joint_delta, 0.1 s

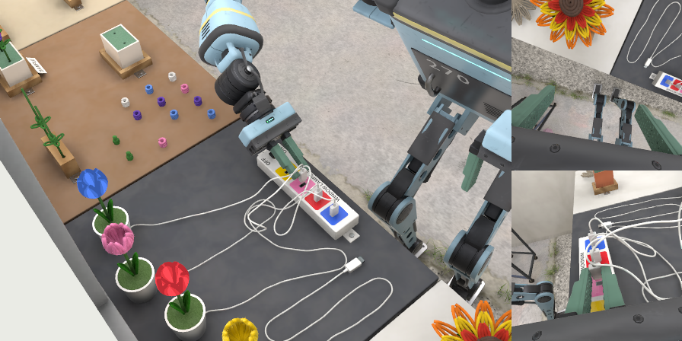R joints 105 73 -91 124 -50 31 -64, 431 -159 848, 13 87 -47, 99 -15 0, 15. L joints 160 44 -94 102 -59 106 -119, 449 218 1101, 0 0 -100, 0 -100 0, 110. Torso joints 322. Base. Camera 945 307 1718, -41 -47 -78, -69 72 -7

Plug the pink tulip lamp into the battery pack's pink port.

R500499500499500501501493
